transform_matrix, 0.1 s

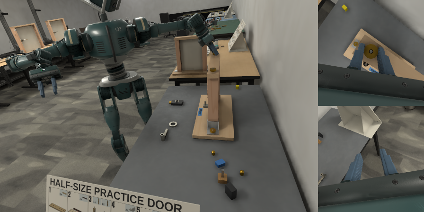R 525 -309 1115, 81 7 -58, 9 -100 0, 38. L 386 549 1083, 10 49 -87, 98 -18 1, 28. Base. Camera 1360 -29 1378, -86 18 -48, 28 95 -14
right matrix: 0.579 0.093 0.810 0.525 0.058 -0.996 0.073 -0.309 0.813 0.004 -0.582 1.115; gripper: 0.038
left matrix: 0.151 0.984 0.097 0.386 0.853 -0.179 0.491 0.549 0.500 0.009 -0.866 1.083; gripper: 0.028
base: 0.000 0.000 0.000

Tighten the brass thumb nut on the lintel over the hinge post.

right matrix: 0.579 0.093 0.810 0.524 0.058 -0.996 0.073 -0.309 0.813 0.005 -0.582 1.116
left matrix: 0.522 0.795 0.309 0.385 0.691 -0.606 0.393 0.550 0.500 0.009 -0.866 1.083; gripper: 0.020
